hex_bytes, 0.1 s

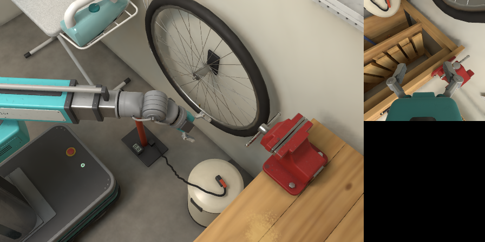R 52 993 485, 70 72 -4, 60 -55 57, 70. Camera 1880, -1 89 46, 100 1 0

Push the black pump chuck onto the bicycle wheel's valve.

8417AC86B83382880000A
